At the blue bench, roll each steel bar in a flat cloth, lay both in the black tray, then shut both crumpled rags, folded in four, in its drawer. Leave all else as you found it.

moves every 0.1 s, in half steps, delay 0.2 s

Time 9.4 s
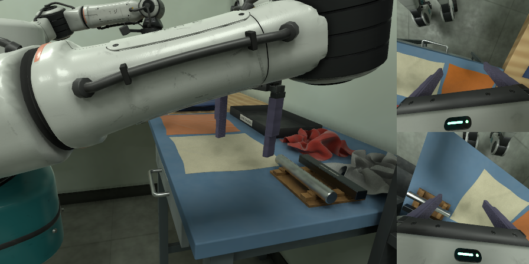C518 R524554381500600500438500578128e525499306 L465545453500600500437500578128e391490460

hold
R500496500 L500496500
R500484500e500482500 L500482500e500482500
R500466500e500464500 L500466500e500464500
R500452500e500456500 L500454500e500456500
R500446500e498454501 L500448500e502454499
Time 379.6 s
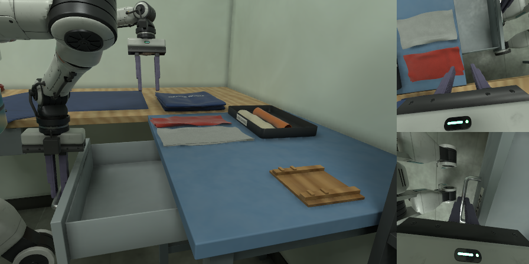C518 R411598395495600499596505527012e458494347 L456542479507597475403500475049e378487510

R496500498500500500500
hold
hold
R496500498
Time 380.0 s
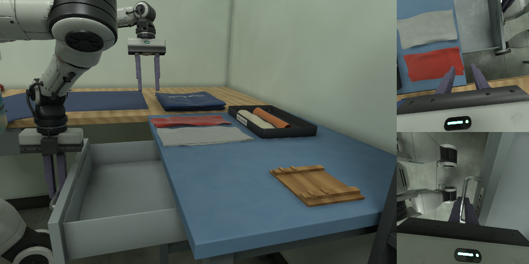C518 R410598395495600499596505527012e458494347 L456542479507597475403500475049e378487510

R491500497499500498500
R488500496501500497500
R487500495
R489500495
R489500495499500498500
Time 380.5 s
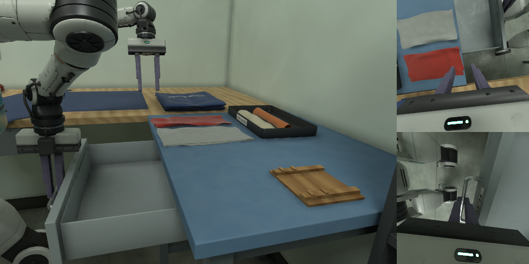C518 R409598394496600499596504527012e458495348 L456542479507597475403500475049e378487510

hold
R496500498
hold
R499500498500500500500
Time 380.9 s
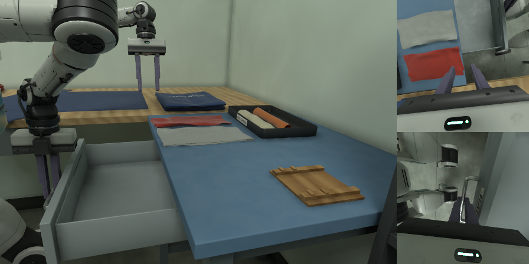C518 R407598394497600499596503527012e458495349 L456542479507597475403500475049e378487510

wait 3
R499500498501500497510
R499500498501500497508
hold
R499492498501500497500
R500482500
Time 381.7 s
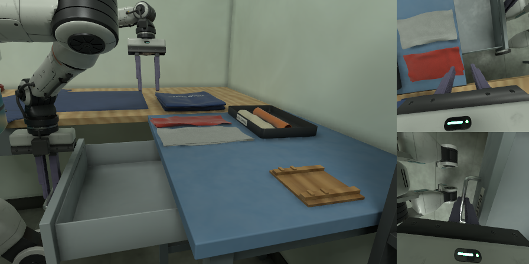C518 R407598394498600500596502527012e458495349 L456542479507597475403500475049e378487510

R501468502501500497500
R503460501e498464497
R501456502
R500454500
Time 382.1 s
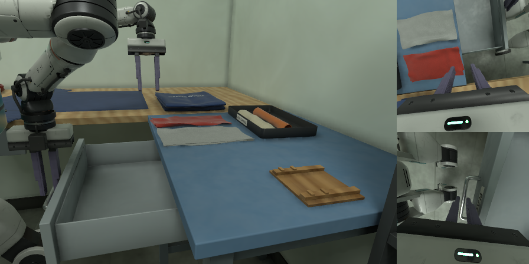C518 R407593394500600500596500527020e457490349 L456542479507597475403500475049e378487510

R501454502
R500458500499500498503
R500460500
R503458501500500500504
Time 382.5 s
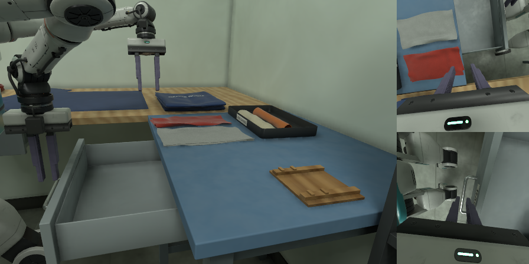C518 R407583394500600500596500527020e457483347 L456542479507597475403500475049e378487510

R503458501
R504460502500500500503
R510460508501500502500 L501500502
R517458515504500502505 L502502503
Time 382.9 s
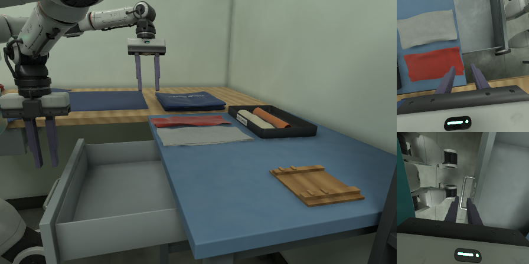C518 R408574394500600500596500527027e456478344 L456542479507597475403500475049e378487510

R528458524507500503500e496476469 L503504505
R540458534508502502505e498482468 L503504508
R549460544511502502500e501494466 L505504511
R556462551514502503505e500500468 L508506512
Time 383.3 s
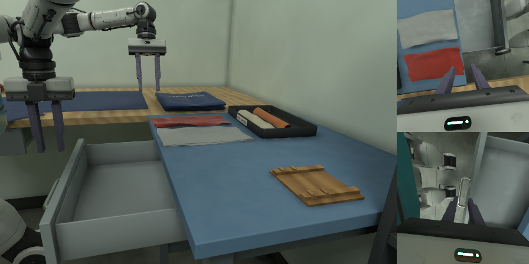C518 R412565398499600504596500527037e455473337 L456542480507597475403500475049e379487510

R561464555514502503500 L507506510
R560468556514500503500 L505506511
R557474556512500504500 L507506510
R556480554512500504503 L506506508
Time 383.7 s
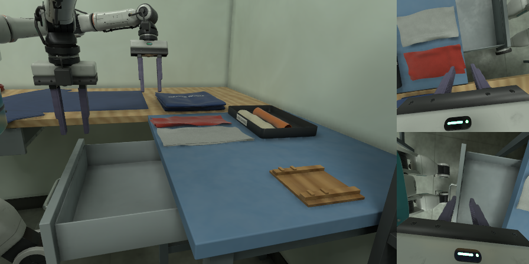C518 R425556409497599514597500526042e456474332 L458543482507597475403500475049e379488510

R553486554511500502500 L504506507
R549492554510500501500 L503506505
R547492560508500502500 L503506505
R550492563508502502500e501506533 L503508505
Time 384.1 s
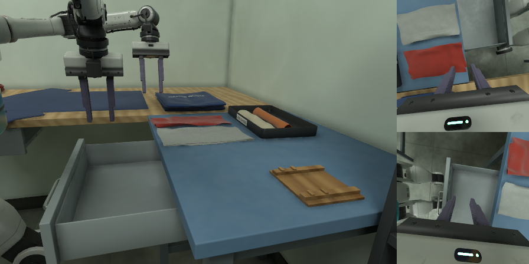C518 R437552421494597522597500526045e457478334 L459545484507597475403500475049e380488509

R552494566508502502500 L503508505
R553494568510500501500 L502508503
R552496566510500501500 L502508503
R549496566507500500503 L502508503
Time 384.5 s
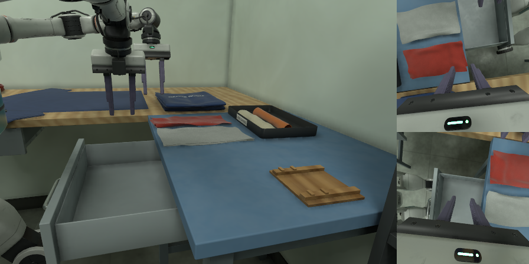C518 R449551437492596528597501526045e457480343 L459546485507597475403500475049e380489509

R546496565507500500500 L502508503
R544496562507500500500 L503508505
R539496554507502500500 L504506502
R534496547507502500500 L503504501
